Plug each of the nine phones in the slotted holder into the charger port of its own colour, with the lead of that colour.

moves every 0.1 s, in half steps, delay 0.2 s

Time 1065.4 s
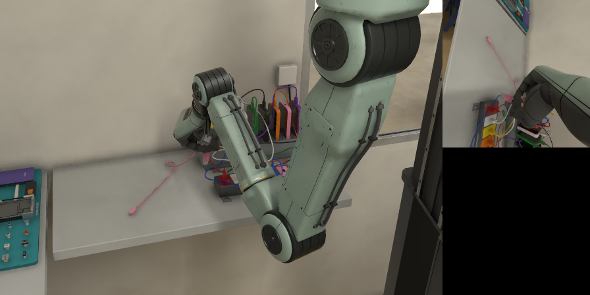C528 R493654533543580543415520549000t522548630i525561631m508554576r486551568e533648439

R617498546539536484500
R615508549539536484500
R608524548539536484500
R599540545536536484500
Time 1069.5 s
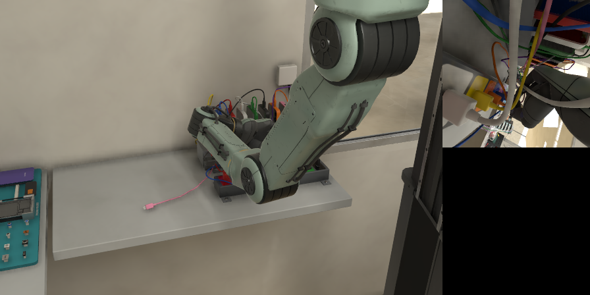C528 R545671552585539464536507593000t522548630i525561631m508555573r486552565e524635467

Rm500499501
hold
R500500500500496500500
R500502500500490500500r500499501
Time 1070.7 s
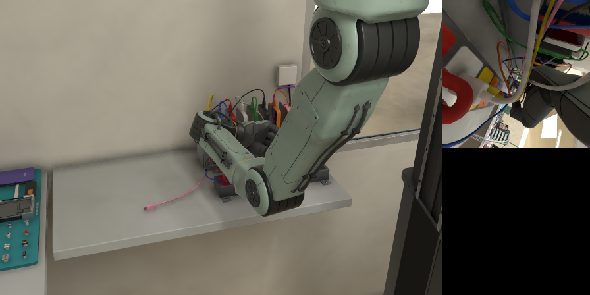C528 R545672553588539473526507596000t522548630i526561631m508554575r486551567e526638462

hold
R501502501
R500504500
R500504500
R500506500
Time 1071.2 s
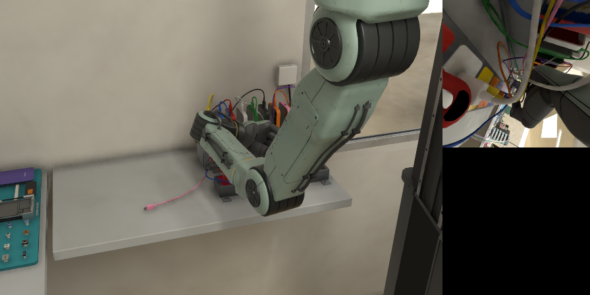C528 R545672553588539473526507596000t522548630i526561631m508554575r486551567e526638462

R497506500
R496508499t503520488i504482487m500500501
Rt503522485i504480484
R499506499500500500500t504525483i505477482
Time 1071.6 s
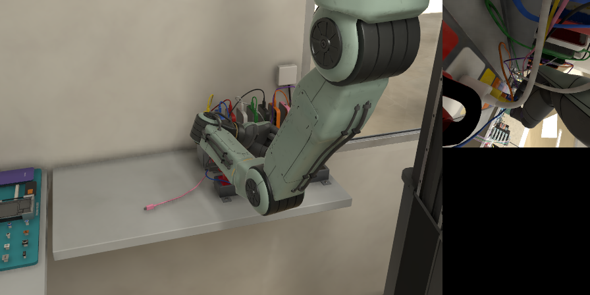C528 R545673553588539473526507596000t522548630i526561631m508554575r486551567e526638462

Rt505528480i506475479
Rt506530477i507473476
Rt506531476i507472475
hold
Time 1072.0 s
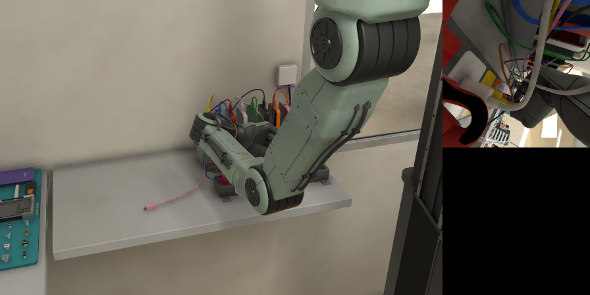C528 R545673553588539473526507596000t522548630i525561631m508554576r486551567e525638462

R500506497
R498512496
R497518495
R494522492
R494530489
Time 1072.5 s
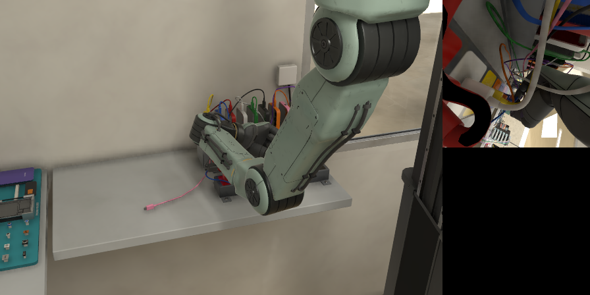C528 R545673553588539473526507596000t522548630i525561631m508554576r486551567e525638462

R494536489
R495538490
hold
hold
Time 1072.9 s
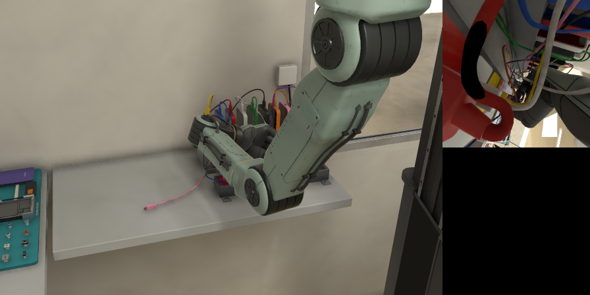C528 R544674552588540474526506596000t522549630i525562631m508554576r486551567e525638462

hold
R501516496497500500500t505527480i506475479m500500501r500500501
R500504497500500500500t502511490i502492490m500500502r500498505
R501500499t501491498i499513498m500500507r501497509
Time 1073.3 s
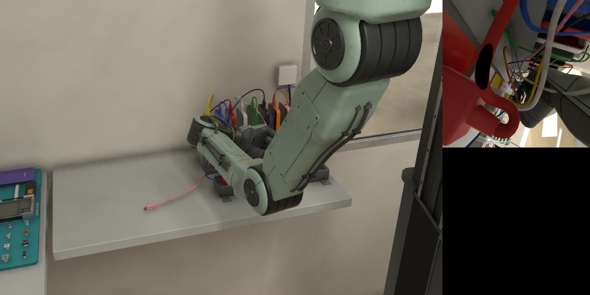C528 R543675552588540474526505596000t522548630i525561631m508554576r486551567e525638462

Rt500482499i497520499m499500510r500500508
R500502500t498480501i493522501m499500508r500499507
R497496503t499484501i494518501m500500506r500499505
R496494502t500496500i496511500m500499505
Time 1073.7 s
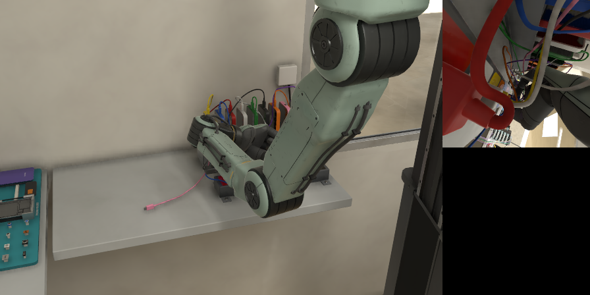C528 R544674552588540474526505596001t523542628i526571629m508554582r487549575e525639461

R496492502t500501500i497507500r500500501
R492486503t500503500m500499503
R486480504i498500501
R479474505499500501500i498499501
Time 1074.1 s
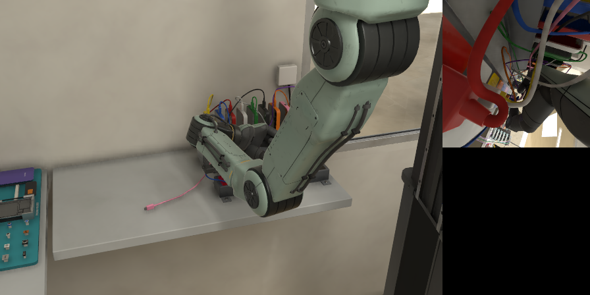C528 R543673552588540474526505596022t522529629i522588630m508553590r487548580e525638461

R473468506499498504500i498497501m500500499
R463462502501494511500i498497500
R454456497500492521500i499496499
R446452492498488530500
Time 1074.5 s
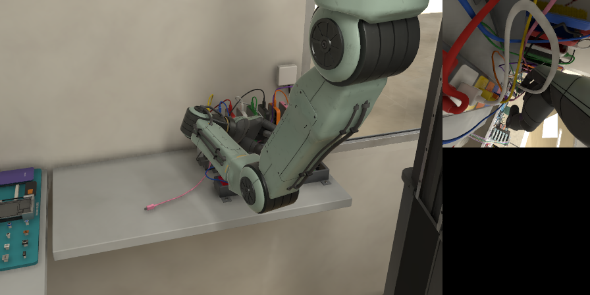C528 R538668553587541474525506597020t522530629i522587631m508552591r486549580e523637462

R441452488498484538500i500497499
R437458481497480546500i500498500
R432466477496476553500
R428474473496476558500
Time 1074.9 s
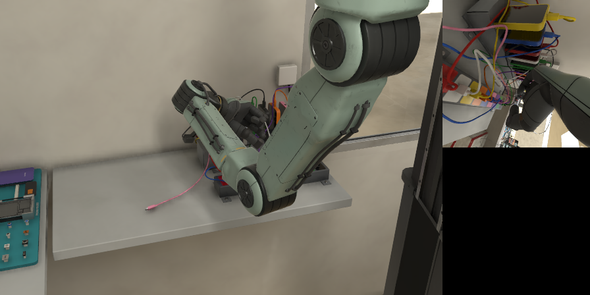C528 R526658552578560482514511598018t522531629i523584630m508552590r486549580e522638461

R427482470496476558500
R426494469495476557500
R424500468495476557500
R423504466495478557500
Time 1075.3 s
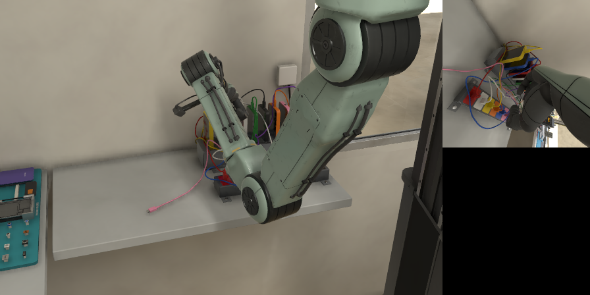C528 R509653547549587493489514598017t522531629i523582631m508552590r486549580e524640457

R426508466495480554500
R429512466497482546500
R431516466498486538500
R436520467497490527500
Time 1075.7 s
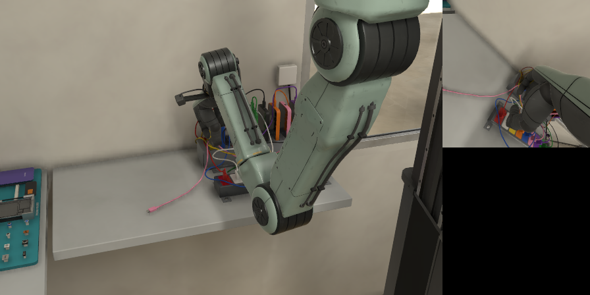C528 R490654540511599496467507594017t522531629i523582631m508552590r486549580e530643452

R440524465497494519500
R441526467
R447526469
R452524470
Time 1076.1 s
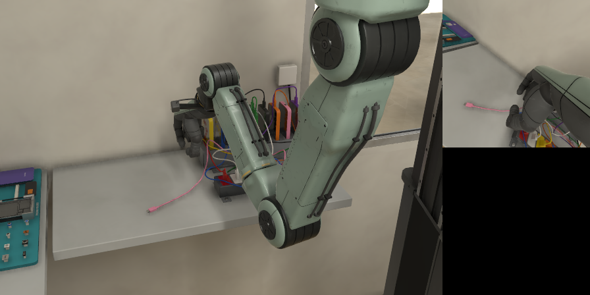C528 R475657532491599495458501591017t522531629i523582631m508552590r486549580e532646446

R456522471
R462518477
R471514482
R479510487
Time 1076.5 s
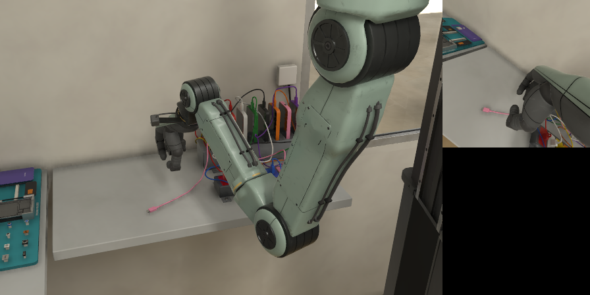C528 R463663526490599495458500591017t522531629i523582631m508552590r486549580e530647441

R488506492
R496502496
hold
hold
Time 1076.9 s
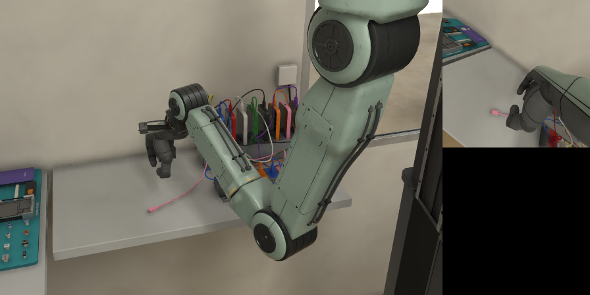C528 R458665523490599495458500591017t522531629i523582631m508552590r486549580e529647440

R500504500
R500516500e501516499
R500534500e501534499
R500546500e503544497
R500548500e503542497
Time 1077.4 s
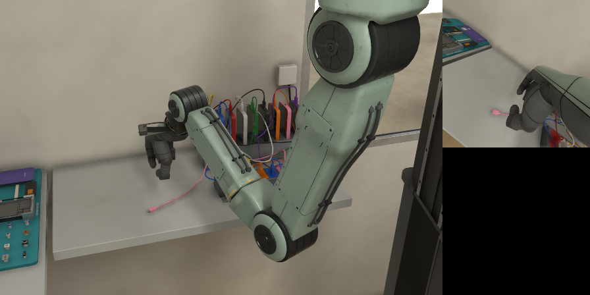C528 R458667522489599495458500591017t522531629i523582631m508552590r486549580e529648440

R500544500e503540497
R500538500e501540499
R500534500e500540500
R500524500e497538503
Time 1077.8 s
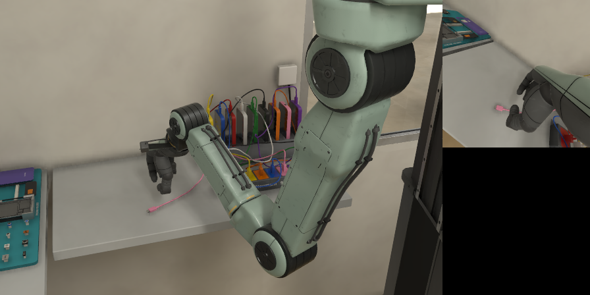C528 R458677522490599495458500591017t522531629i523582631m508552590r486549580e529657439

hold
hold
hold
hold
